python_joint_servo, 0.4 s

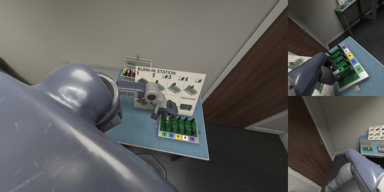R joints 88 87 -27 104 83 -98 79, 406 -412 586, 58 48 -66, 61 -79 -4, 96, tips 15 -12 123, 21 106 124, 4 106 125, -13 107 122, -28 104 102. L joints 77 58 -115 115 59 -48 -9, 361 133 115, -4 -2 -100, -59 80 1, 2, tips 15 -35 125, 16 -58 126, 7 -45 62, -10 -43 56, -22 -42 50. Torso joints 733. Base. Head 45 56. Camera 83 50 722, 39 40 -83, 71 -70 0
right.servo_j([1.539, 1.518, -0.474, 1.818, 1.449, -1.719, 1.384])
right.gripper.move(0.096)
right.move_thumb(0.015, -0.012, 0.123)
right.move_index(0.021, 0.106, 0.124)
right.move_middle(0.004, 0.106, 0.125)
right.move_ring(-0.013, 0.107, 0.122)
right.move_little(-0.028, 0.104, 0.102)
left.servo_j([1.350, 1.020, -2.012, 2.003, 1.028, -0.834, -0.160])
left.gripper.move(0.002)
left.move_thumb(0.015, -0.035, 0.125)
left.move_index(0.016, -0.058, 0.126)
left.move_middle(0.007, -0.045, 0.062)
left.move_ring(-0.010, -0.043, 0.056)
left.move_little(-0.022, -0.042, 0.050)
torso.move(0.733)
base.move(0.000, 0.000, 0.000)
head.move(0.791, 0.972)

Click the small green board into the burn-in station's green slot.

right.servo_j([1.538, 1.518, -0.475, 1.817, 1.447, -1.718, 1.384])
left.servo_j([1.349, 1.010, -2.024, 1.984, 1.023, -0.820, -0.171])
left.gripper.move(0.000)
left.move_thumb(0.016, -0.049, 0.120)
left.move_index(0.018, -0.046, 0.121)
left.move_ring(-0.010, -0.044, 0.056)
left.move_little(-0.021, -0.041, 0.051)
head.move(0.789, 0.972)
